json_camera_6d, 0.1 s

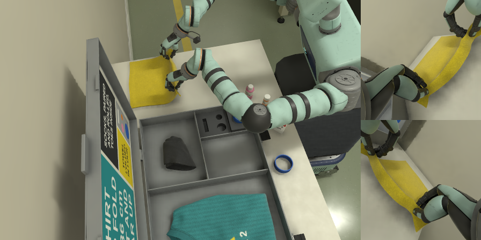R -45 -272 1280, 1 52 85, -96 25 -14, 3, tips 14 34 102, 17 48 105, 4 50 104. L -21 -130 1193, 1 50 87, 100 -1 0, 1, tips 14 -34 103, 17 -48 105, 3 -47 104. Base. Camera 1024, -7 -50 -86
{"right": {"position": [-0.045, -0.272, 1.280], "rotation": [0.283, 0.817, -0.502, -0.959, 0.247, -0.138], "gripper": 0.003, "thumb": [0.014, 0.034, 0.102], "index": [0.017, 0.048, 0.105], "middle": [0.004, 0.050, 0.104]}, "left": {"position": [-0.021, -0.130, 1.193], "rotation": [-0.013, -0.865, 0.501, 1.000, -0.015, 0.000], "gripper": 0.001, "thumb": [0.014, -0.034, 0.103], "index": [0.017, -0.048, 0.105], "middle": [0.003, -0.047, 0.104]}, "base": [0.000, 0.000, 0.000]}

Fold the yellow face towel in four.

{"right": {"position": [-0.036, -0.278, 1.281], "rotation": [0.283, 0.818, -0.502, -0.959, 0.247, -0.138], "gripper": 0.000, "thumb": [0.015, 0.045, 0.098], "index": [0.017, 0.039, 0.101], "middle": [0.004, 0.046, 0.102]}, "left": {"position": [-0.012, -0.135, 1.194], "rotation": [-0.013, -0.864, 0.503, 1.000, -0.016, 0.000], "gripper": 0.000, "thumb": [0.015, -0.049, 0.097], "index": [0.017, -0.036, 0.100], "middle": [0.003, -0.042, 0.102]}, "base": [0.000, 0.000, 0.001]}
